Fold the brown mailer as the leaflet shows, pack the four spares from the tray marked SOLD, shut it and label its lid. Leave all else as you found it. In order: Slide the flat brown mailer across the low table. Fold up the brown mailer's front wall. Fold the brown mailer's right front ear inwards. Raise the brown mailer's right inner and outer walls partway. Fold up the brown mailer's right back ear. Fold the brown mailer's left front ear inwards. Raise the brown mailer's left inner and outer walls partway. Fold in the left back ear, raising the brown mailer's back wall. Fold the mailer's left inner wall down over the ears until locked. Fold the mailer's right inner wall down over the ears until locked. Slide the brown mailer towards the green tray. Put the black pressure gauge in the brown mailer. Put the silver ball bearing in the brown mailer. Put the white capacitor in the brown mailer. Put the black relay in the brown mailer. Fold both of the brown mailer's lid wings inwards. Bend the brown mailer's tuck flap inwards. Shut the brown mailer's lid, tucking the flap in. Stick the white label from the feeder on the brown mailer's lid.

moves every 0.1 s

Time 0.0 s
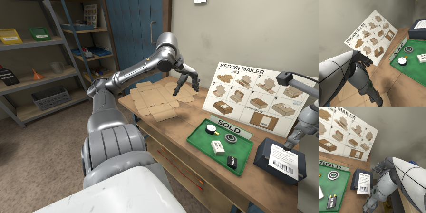C537 R595563302500600500590500544104t509490633i525612635m507613635r489613631e617513216 L532571375500600500410500456104t509510633i525388635m507387635r489387631e434567366 E564537

R499499499 L500499499
R499498499 L500497499
R500493499e500495501 L499493499e500494500
R500488498e500489501 L499487498e500489500
R499483498e500484501 L499482498e500484500
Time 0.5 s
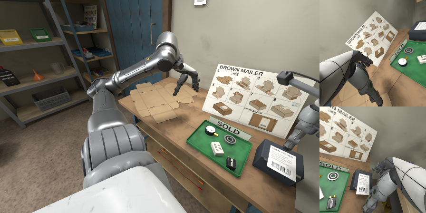C537 R595563302500600500590500544104t509490633i525612635m507613635r489613631e617514216 L532571375500600500410500456104t509510633i525388635m507387635r489387631e434568366 E564537

R499478498e500481501 L499478499e500480500
R500473499e499478501 L500474499e501476501
R500475499e499478501 L500474499e501476501
R500477499e499479501 L499476499e501478501
R499480499e500482501 L499480498e500481500
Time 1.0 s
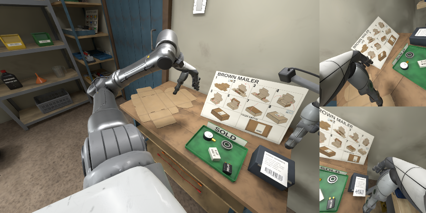C537 R595561302500600500590500544104t509490633i525612635m507613635r489613631e617513215 L532569375500600500410500456104t509510633i525388635m507387635r489387631e435567366 E564537

R499480498e500483501 L500480498e500481500
R500480498e500482501 L500480499e500481500
R500481498e500482501 L499481499e500481500
R499482499e500483502 L499481498e500482500
R499480499e500482502 L499479498e501481500
